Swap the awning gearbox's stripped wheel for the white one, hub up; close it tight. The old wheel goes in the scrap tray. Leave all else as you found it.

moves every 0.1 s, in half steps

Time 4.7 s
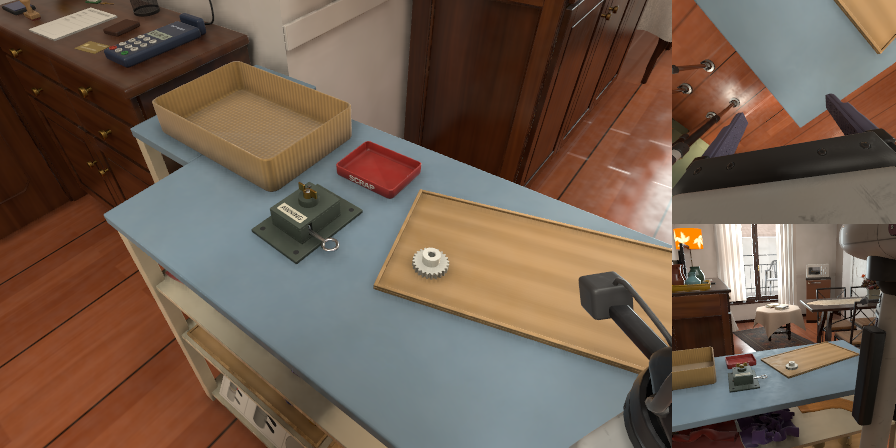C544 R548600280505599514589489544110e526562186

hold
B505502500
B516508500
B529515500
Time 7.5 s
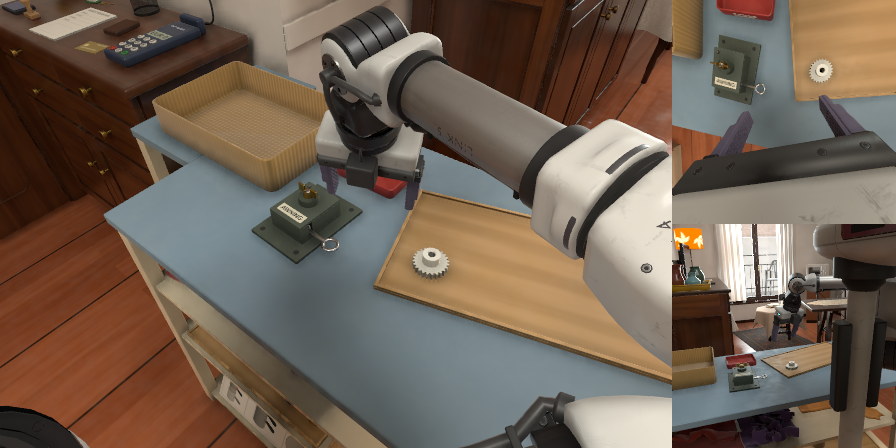C544 R506600367504595530595506469086e545545266

R432516601495532511465
R432518601491532509500
R432522599489530510500
R435530593486530511500
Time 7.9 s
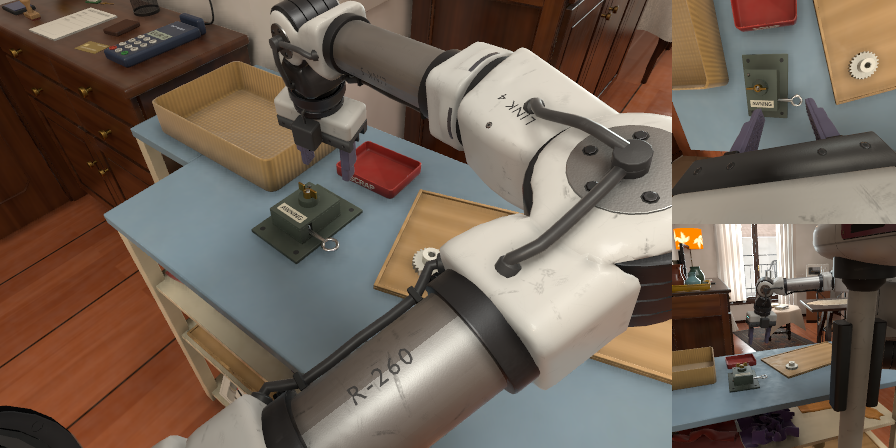C544 R491604388503597522585509448058e536544294

R438536586482528510500
R448540569480524506500
R461542550478518505500
R478538528479512503500
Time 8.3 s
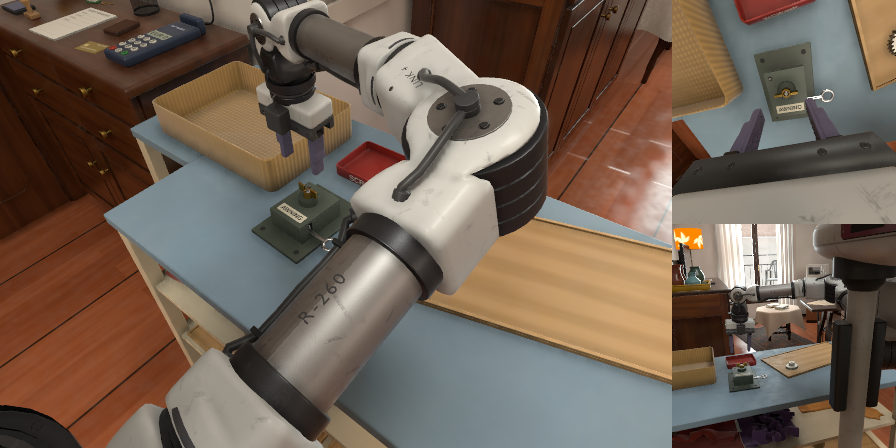C544 R481613401501600506575504434058e523549316

R491532511483506503500
R498518504490502502500
hold
hold
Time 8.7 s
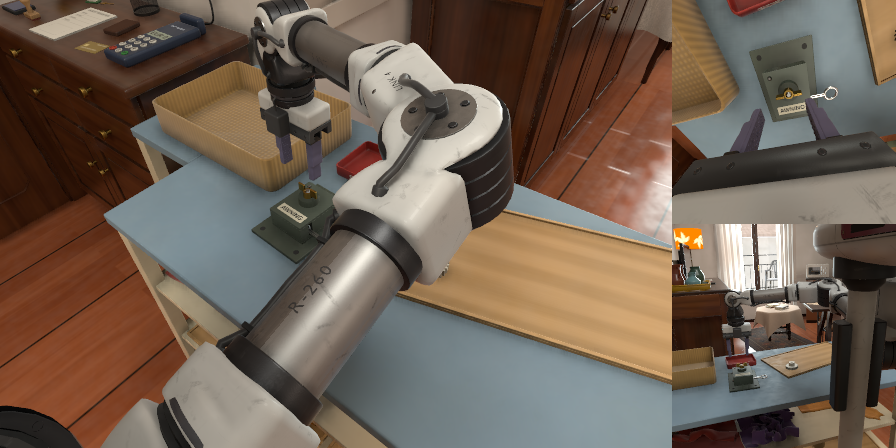C544 R481616402500600500573500432058e519553321

hold
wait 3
R506512496
R511526494
R510538493
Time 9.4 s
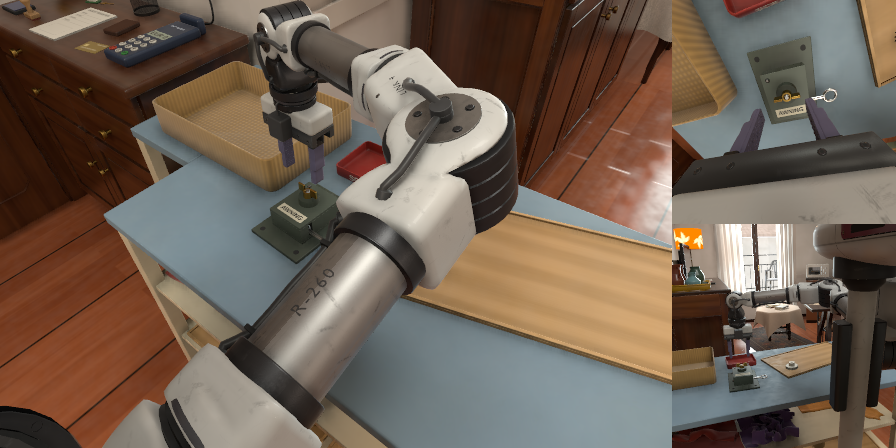C544 R482618402500600500573500432058e520554320

R504542495
R501544498
R501540503
R500528500
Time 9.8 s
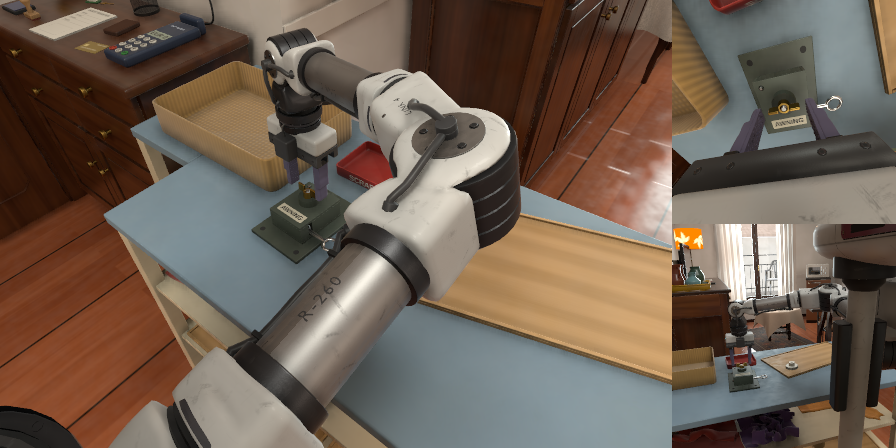C544 R483627401500600500574500432058e521558321

R500512500
hold
hold
R500500500500500500460
R500500500500500500460
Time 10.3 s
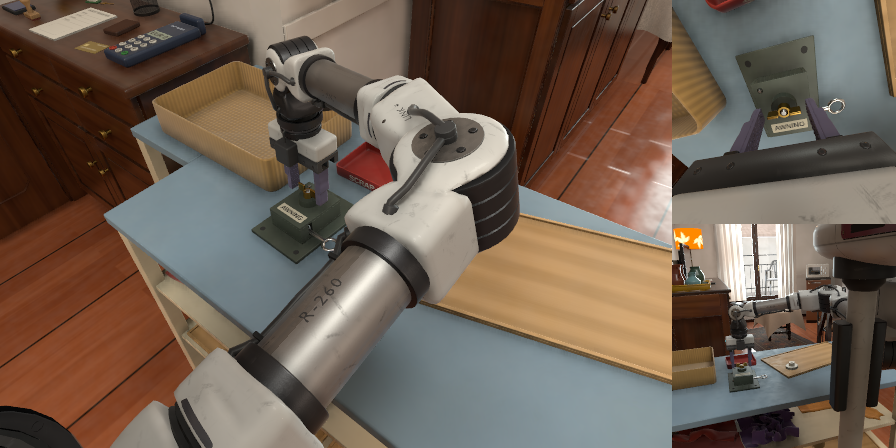C544 R483629401500600500574500432058e521558321

R500500500500500500460
R500500500500500500460
R500500500500500500460
R500500500500500500490
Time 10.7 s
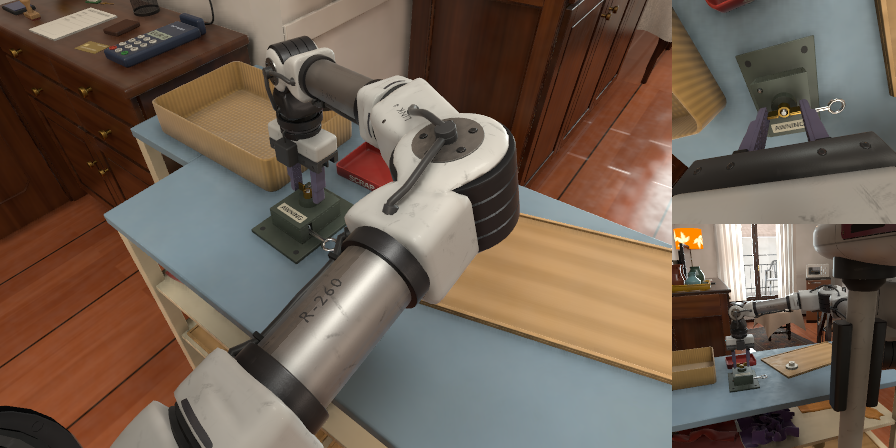C544 R483629401500600500574500432043e521558321

R500500500500500500490
R500500500500500500490
hold
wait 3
R500500500500462500500
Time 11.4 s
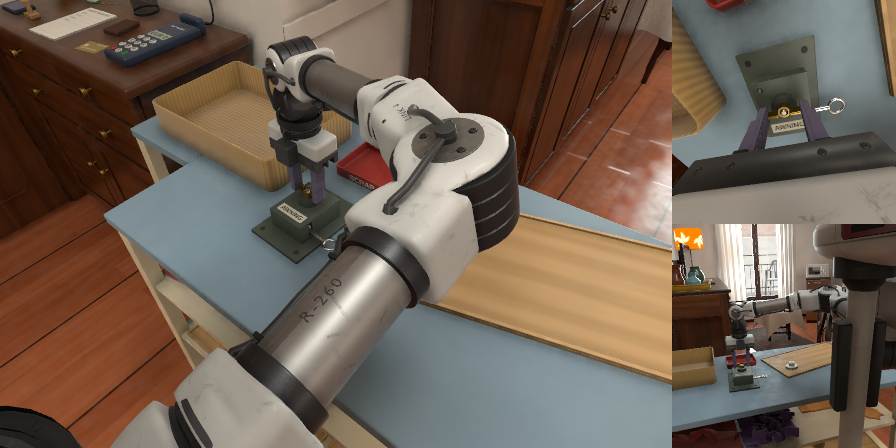C544 R483629401500600500574500432043e521558321

R500500500500430500515
R500500500500444500500
hold
hold
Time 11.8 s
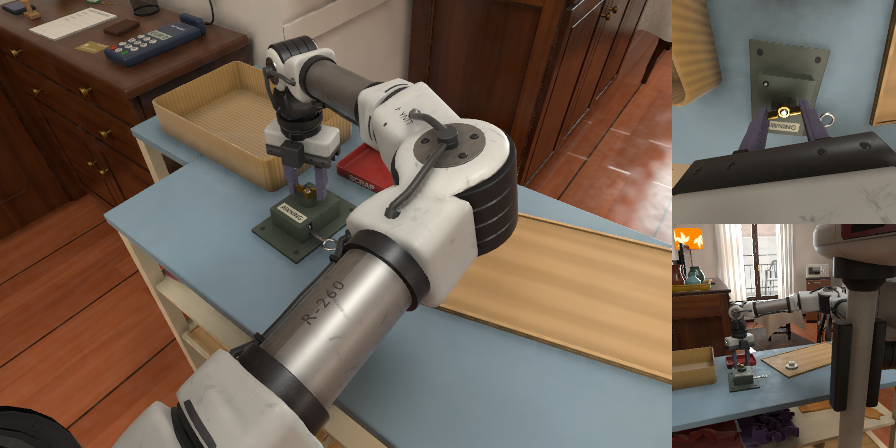C544 R483629401500600500592500461043e521560321

hold
hold
R499500497
R493500481
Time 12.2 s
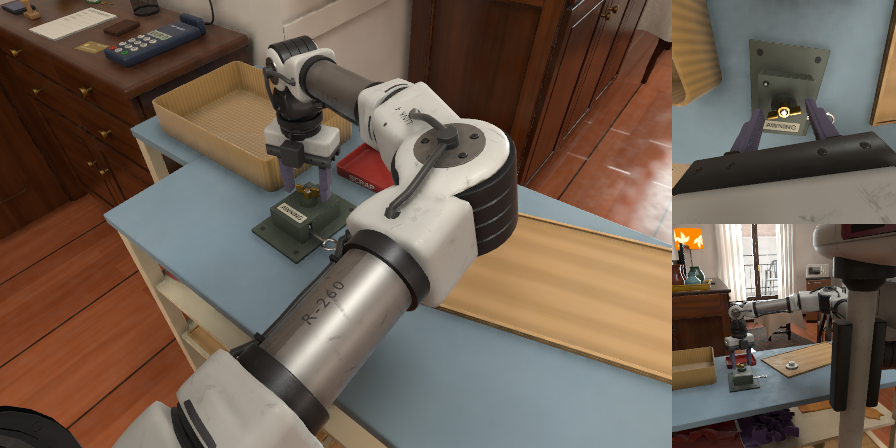C544 R482629401500600500592500461058e521560321

R491500463
R509500456
R534500459
R551500475500500500500
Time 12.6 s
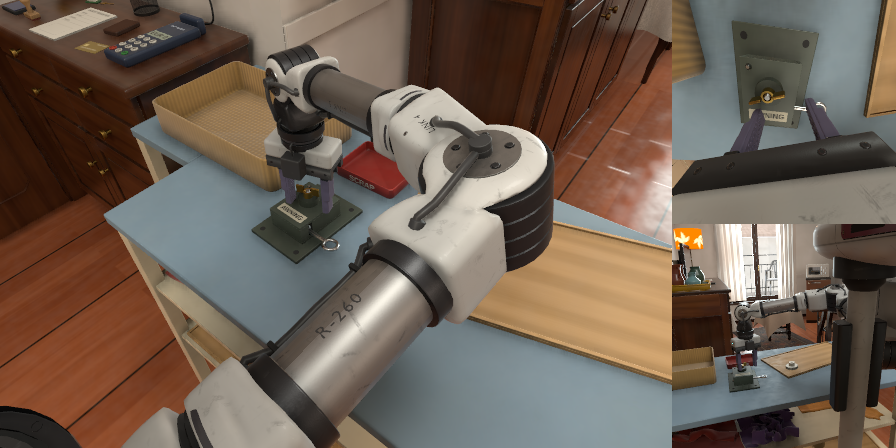C544 R485629393500600500592500461058e527558314

R556500493500498500500
R552500517500494500500
R539500535500488500500
R521500549500486500500
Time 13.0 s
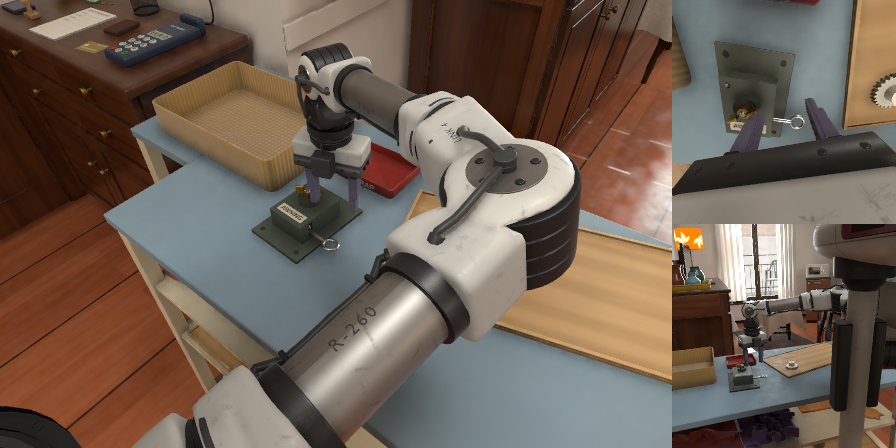C544 R495629395499600500594500465058e529559313

R508500554501486498500
R489500548501488498500
R472500538500488500500
R462500520502486501500
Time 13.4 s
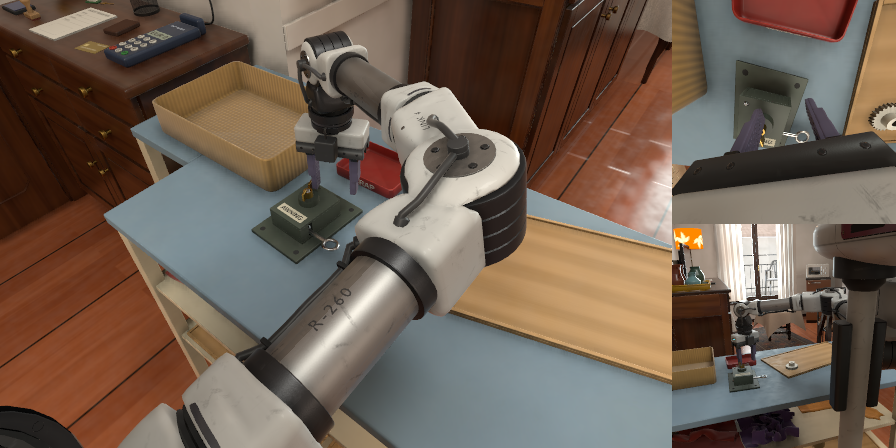C544 R493629405500600499597500475058e522561320

R457500502503486499500
R461498480503486499500
R470498464500486500500
R490498456500486500500
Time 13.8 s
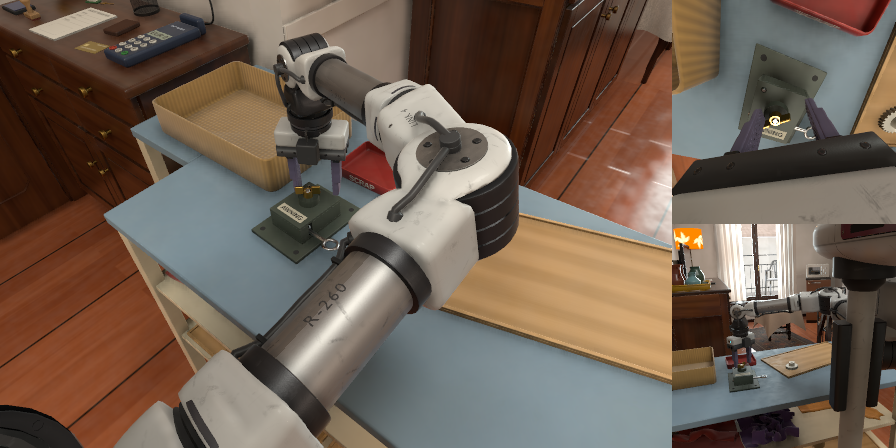C544 R486628402501600500599500485058e522560320

R504500453499486502500
R524500463499486502500
R535500477500486500500
R542500495500486500500
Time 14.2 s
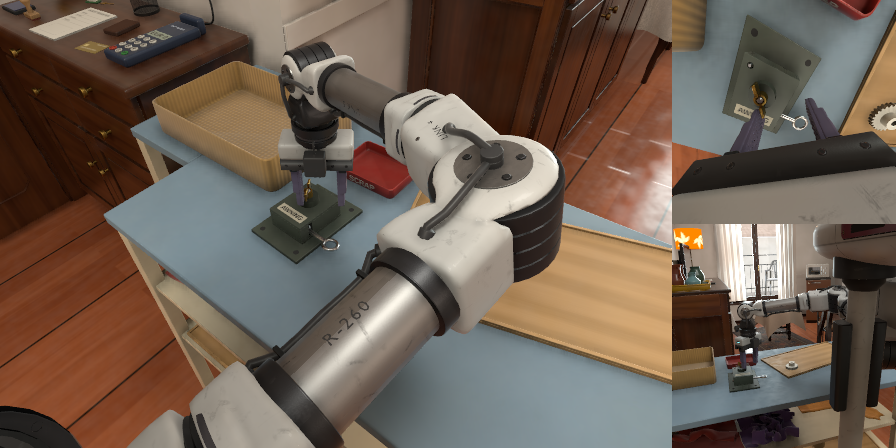C544 R489628394500600501600500495058e528559314

R542500515498486499500
R534500536498488499500
R521500549500488500500
R502500554502486501500
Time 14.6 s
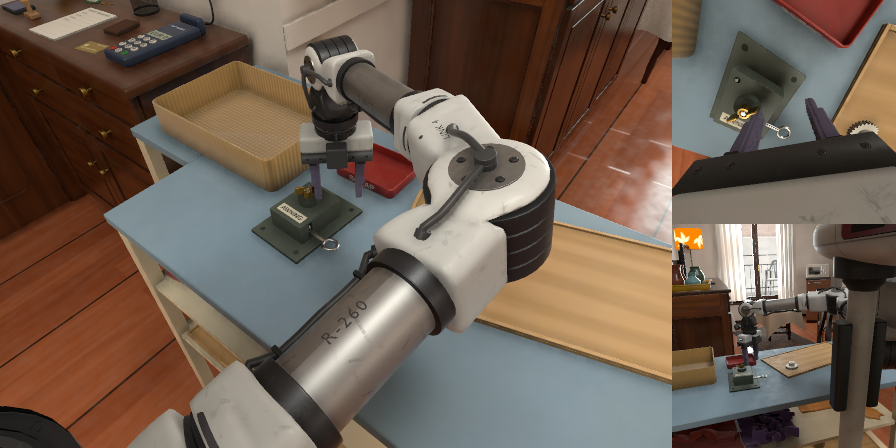C544 R496628400500600499600500505058e526561316

R486500553501486498500
R468500540501486498500
R458500525500486500500
R457500502502486501500
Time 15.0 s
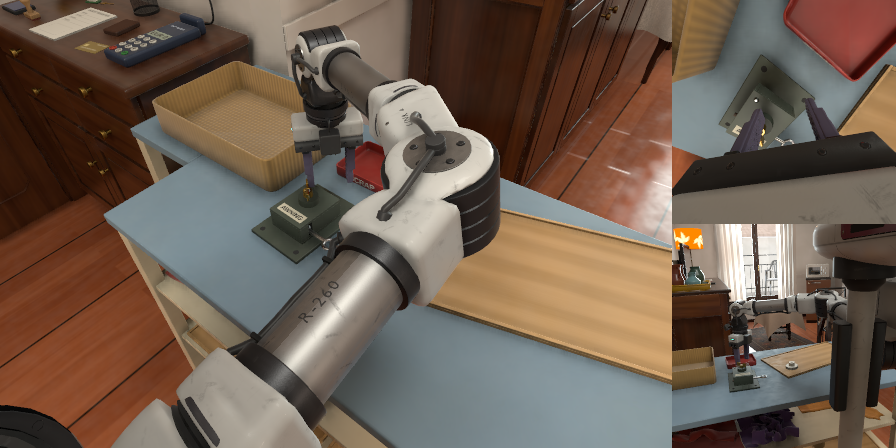C544 R491628409500600499599500516058e519563324

R461500484502488501500
R473500468500488500500
R487498457500486500500
R508498455500486500500
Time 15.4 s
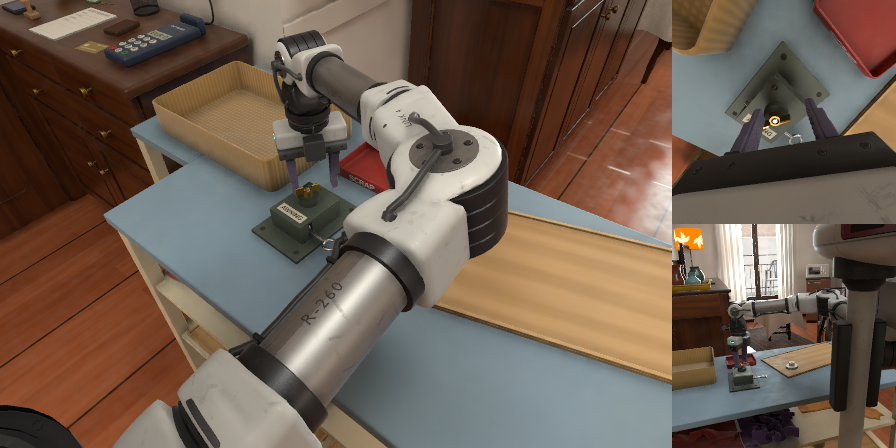C544 R485628403500600500597500526058e521562321

R524500458500486500500
R537500473499486502500
R544500491500486500500
R540500514498486499500
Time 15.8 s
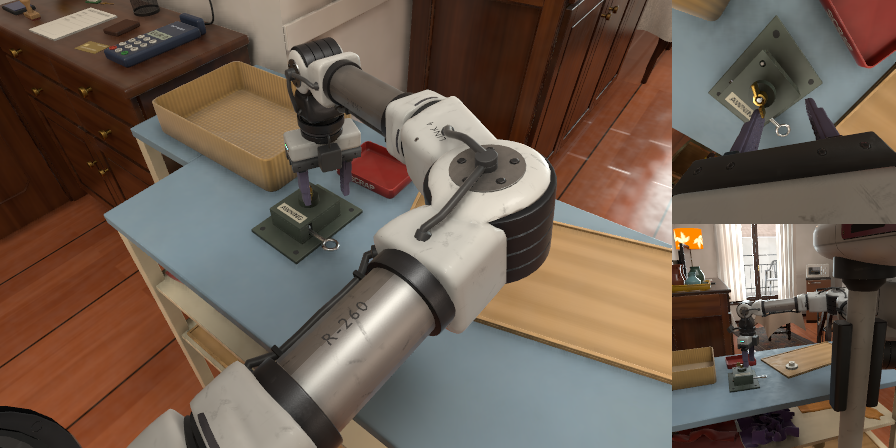C544 R492628398500600501594500535058e527561315

R532500530498486499500
R517500545500486500500
R500500553500486500500
R478500552501486498500
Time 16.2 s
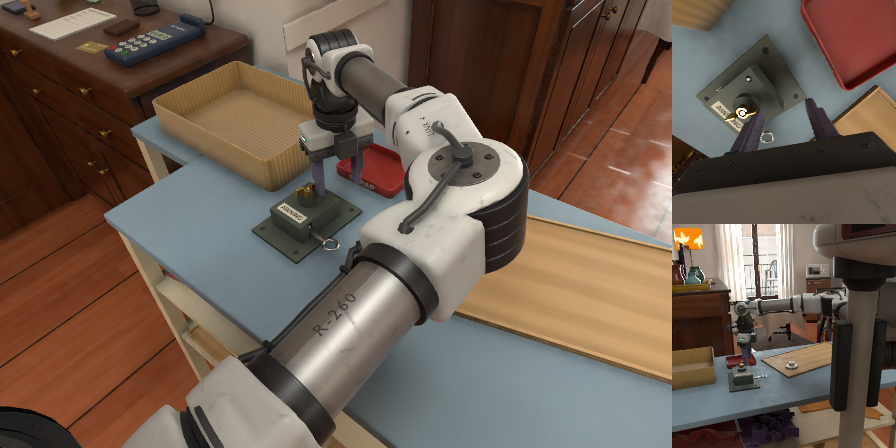C544 R495628406499600499589501545058e522563321

R465500543503488499500
R455500526503488499500
R454500505500486500500
R460498486500486500500
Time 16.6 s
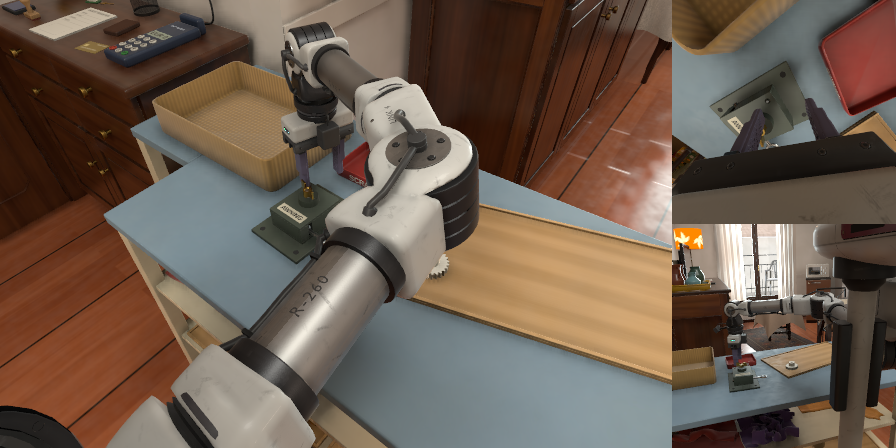C544 R487628411500600500584500554058e516564327

R470498471500486500500
R488498459500486500500
R508498455500488500500
R527500462500488500500
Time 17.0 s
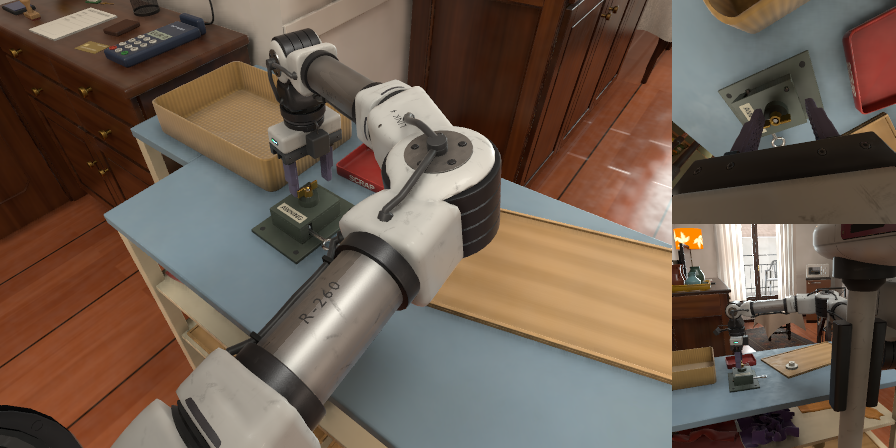C544 R484628404501600500579499562058e520563322

R538500471499486502500
R544500490499486502500
R542500509500486500500
R531500528498486499500
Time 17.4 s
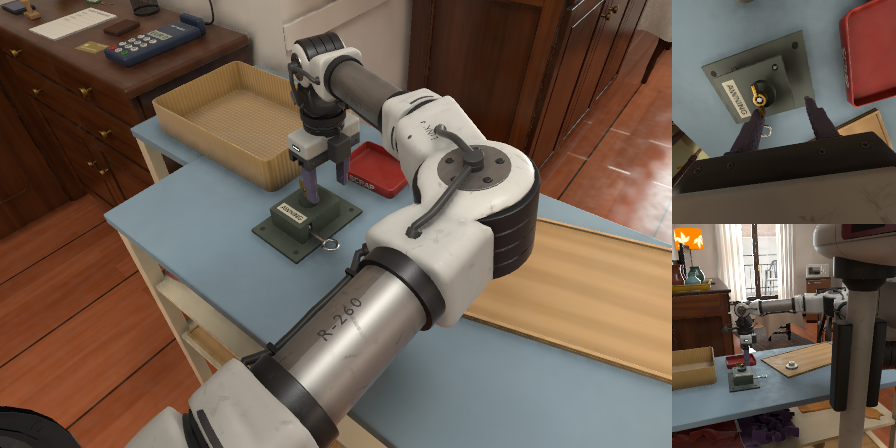C544 R492628402500600500572500569058e525563318

R518500541498486499500
R497500549501486498500
R478500547503486499500
R461500537503486499500
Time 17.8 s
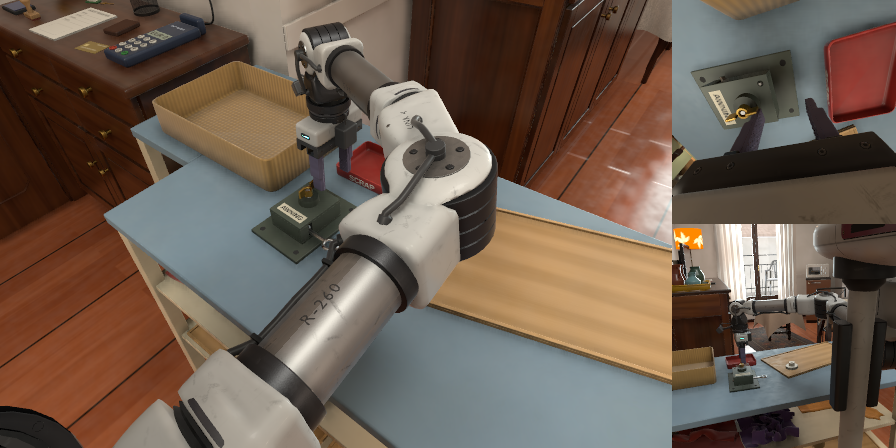C544 R492628411500600500564500577058e518565325

R451500526500486500500
R448500507500486500500
R453500487502488501500
R470498471502488501500
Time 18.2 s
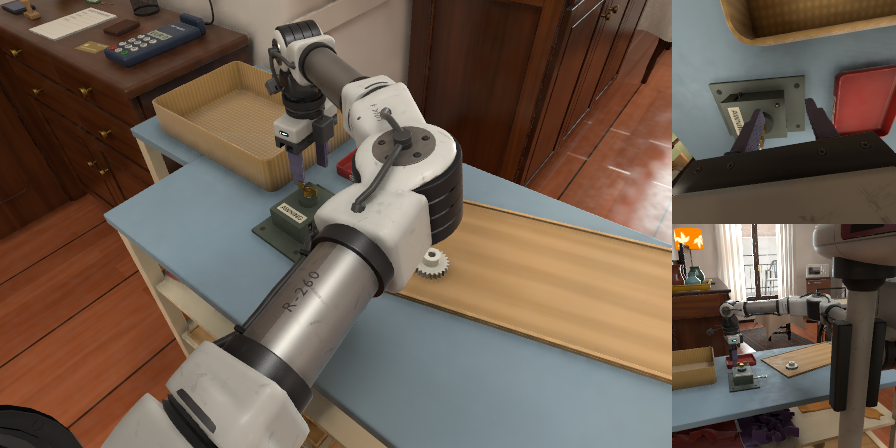C544 R483628413500600500556500583058e514565328

R485498460500486500500
R506500459500486500500
R524500463500488500500
R541500473
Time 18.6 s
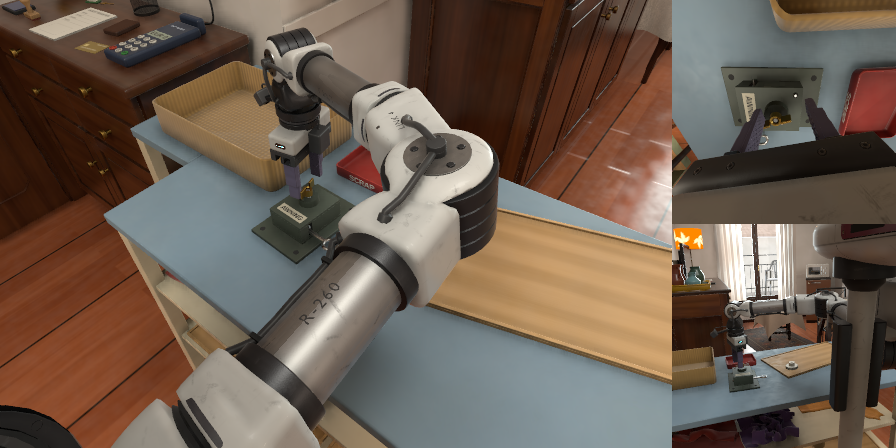C544 R483627405500600501548499588058e520564323

R541500484
R506500487
R467500489500498500500
R466500493
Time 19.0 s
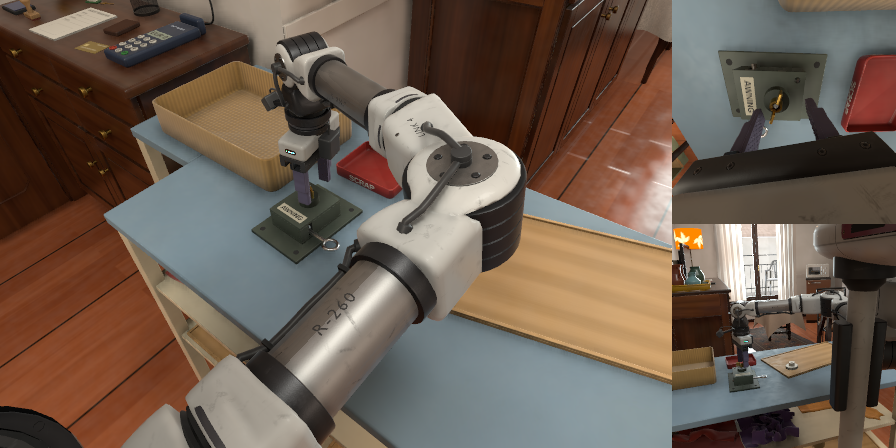C544 R484628401500600501547500588058e523563320

hold
hold
R500500500497500501460
R498500499497500501460
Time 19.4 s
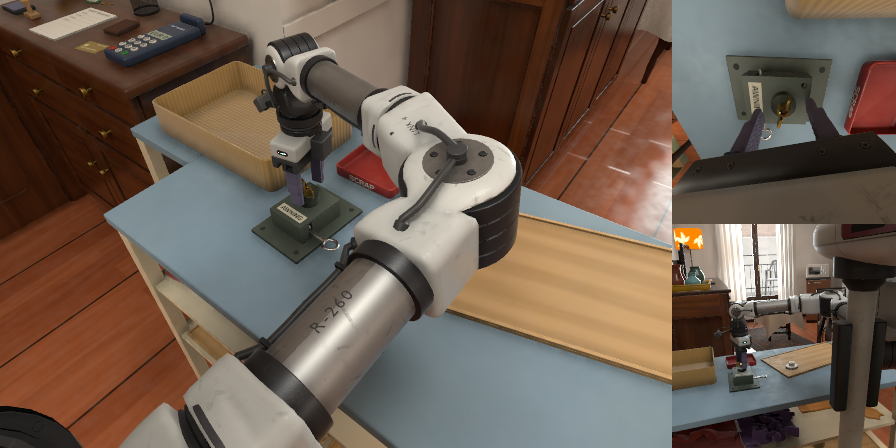C544 R483628401500600500546500589058e522563321

R500500500500500500460
R500500500
R500500500500500500460
R500500500500500500465
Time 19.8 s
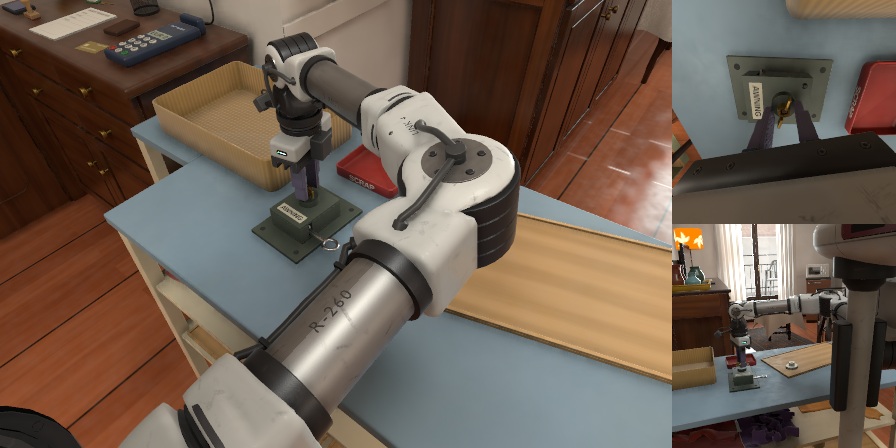C544 R483628401500600500546500589021e522563321

hold
hold
hold
hold
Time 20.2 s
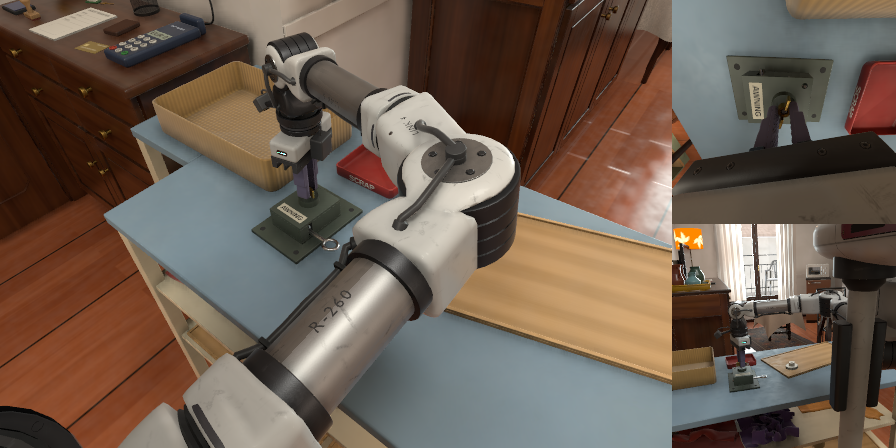C544 R483628401500600500546500589016e522563321

R500500500500492500500
R500500500500454500500
R500500500500416500500
R500498500500422500500
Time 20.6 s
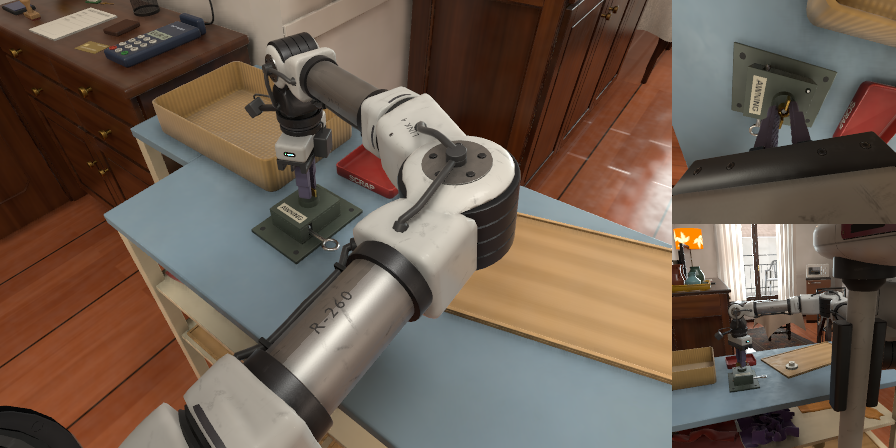C544 R483628401500600500517500599016e522564321

R500496500502446501500
R500496500502458501500
R500496500500464500500
R500498500501478498500
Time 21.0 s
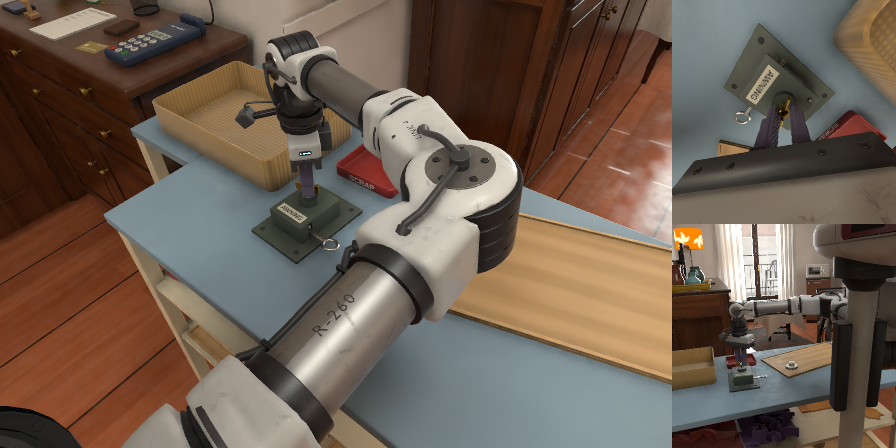C544 R483627401500600500482500598016e523564321

hold
hold
R500484500
R497468497499502502500
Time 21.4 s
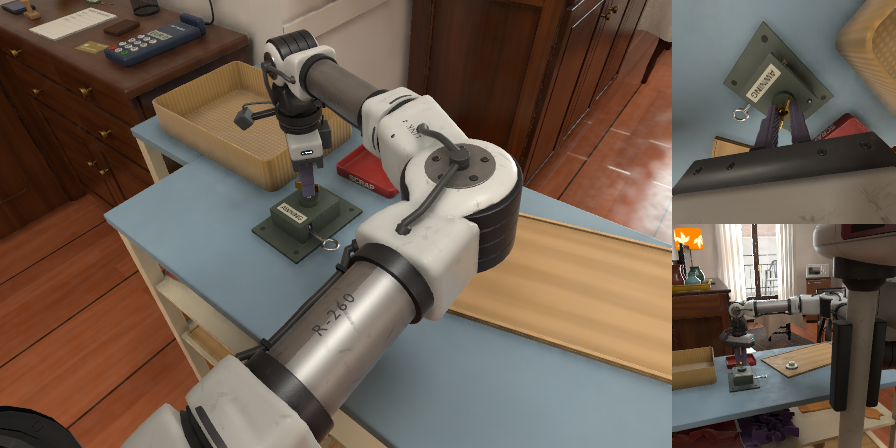C544 R483626401500600500479500598016e523564320

R479458479499516502500
R456462458498532499500
R438478438498544499500
R429498430498552499500
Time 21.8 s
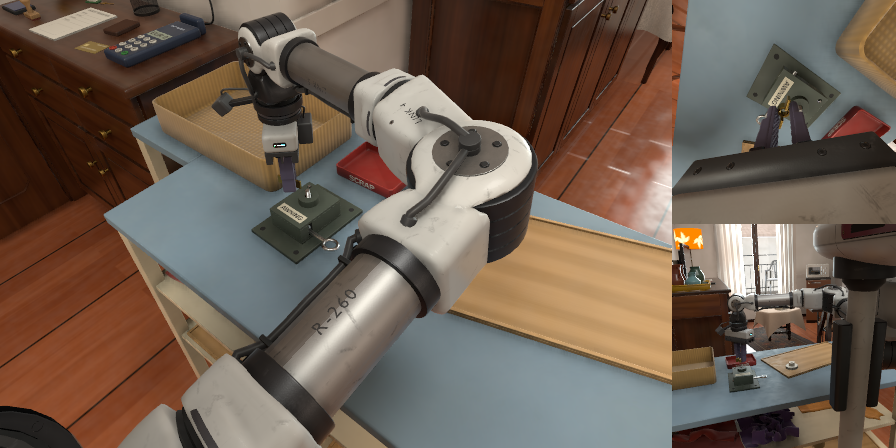C544 R475618393500600500499500600016e524558318

R428520427497554501500
R431538431499552502500
R441556442499544502500e504520502
R451568453499534502500
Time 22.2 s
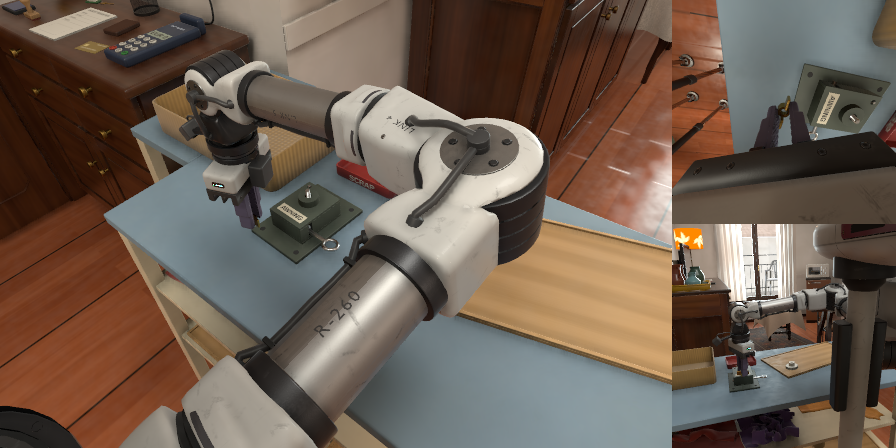C544 R460626379500600500535500594016e525558317

R468570470499522502500
R485562484500512500500
R496548494
R498536499
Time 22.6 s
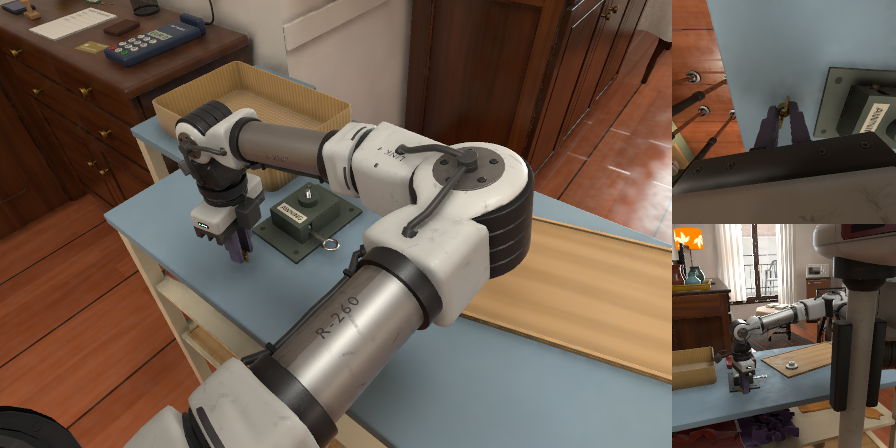C544 R456639375500600500545500589016e525564319

R500526500500500500500
R500518500
R500512500
R499506502500500500518
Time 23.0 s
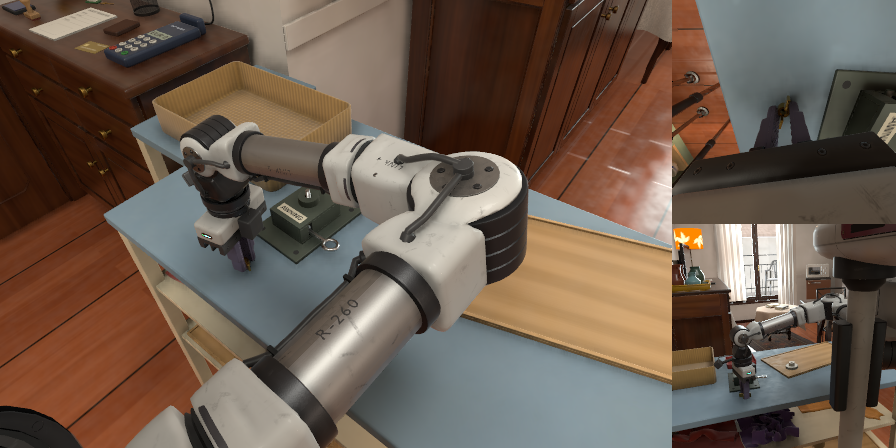C544 R456643375500600500545500589016e524567319

hold
R500500500
hold
hold
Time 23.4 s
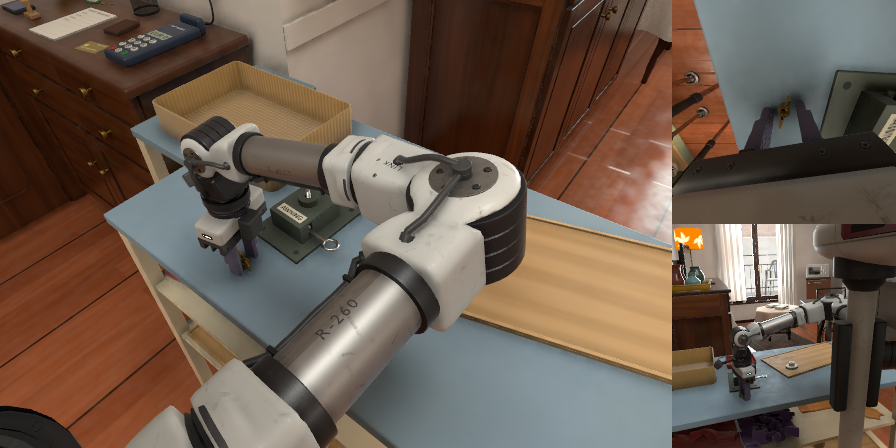C544 R456644375500600500545500589034e524567319

hold
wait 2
R500476500
R500450500500502500500
R506434505503508499500
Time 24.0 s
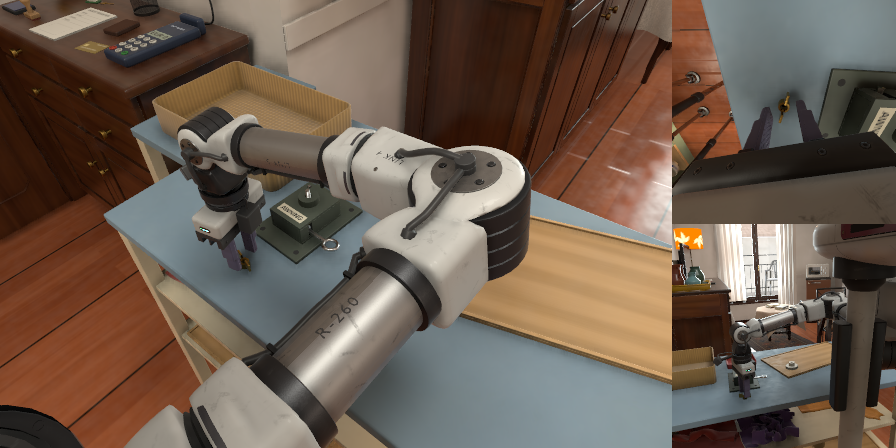C544 R456638375500600500545500589034e524564319

R512432512505518498500
R517440516507526499500
R521454521507532499516
R523468522510534498500
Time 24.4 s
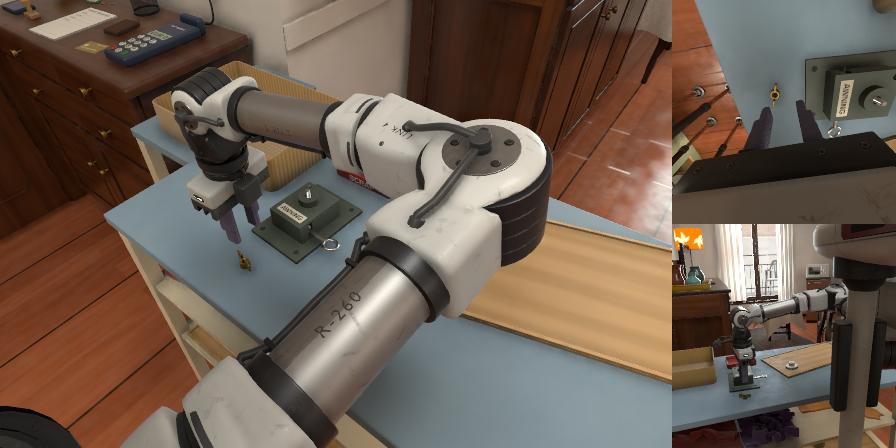C544 R459626378501600505560495580034e525557316

R522476523510534498500
R520480523509534500500
R522482523511536501500
R523486522511536501500
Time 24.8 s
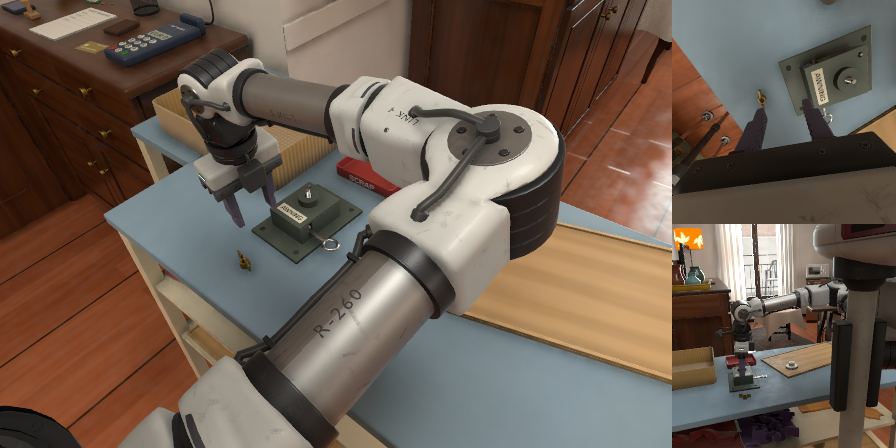C544 R464621383504599512578489561050e526553314

R523488522511534501500
R522490523511534501500
R522492523512534503500
R523494522512532503500
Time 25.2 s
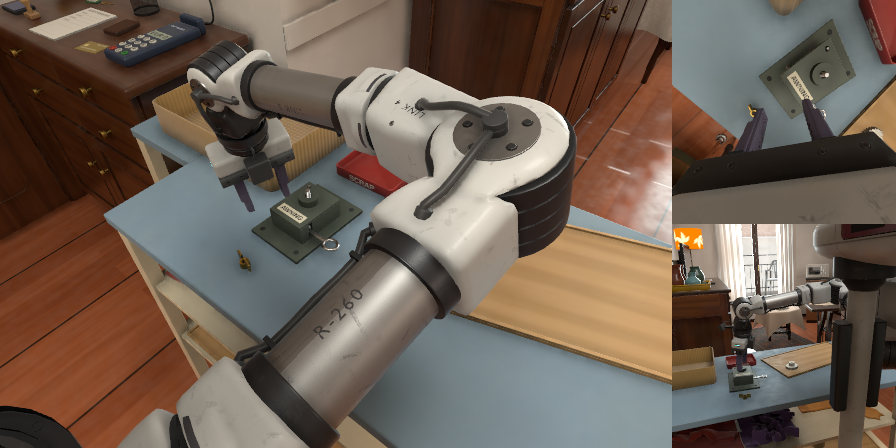C544 R469619388507598518591486538050e527551313

R523494522512532503500
R523496522512534503500
R521498521514534504500
R520498523513534506500
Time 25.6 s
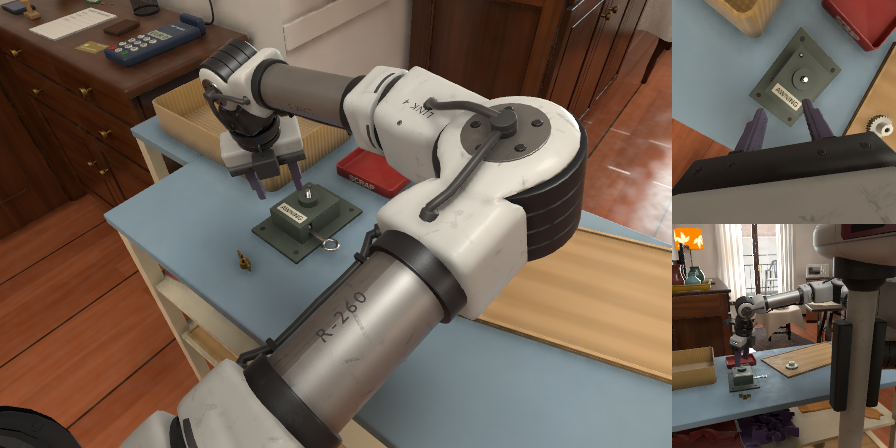C544 R473618392510596525598487514050e527550311

R522498523513532506500
R522502523513532506500
R521504521515532507500
R521504521514532509500
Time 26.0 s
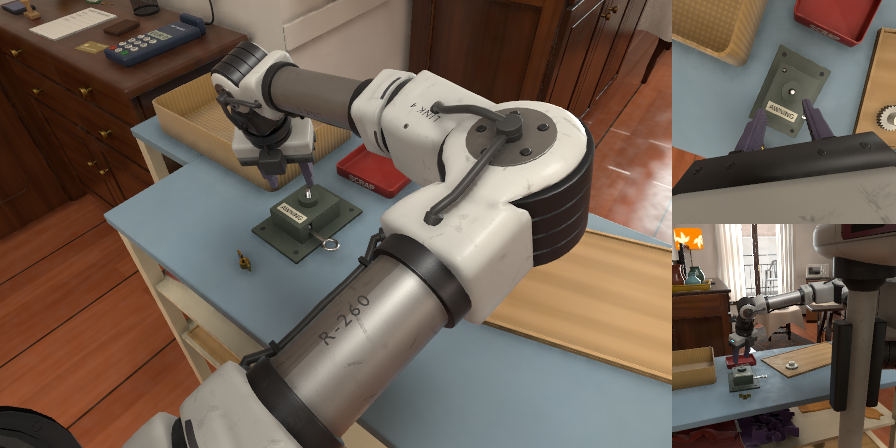C544 R478618397512594532599491489050e528551310

R521506521512530508500
R519510520510526507500
R515512516511522505500
R511514509507516503500
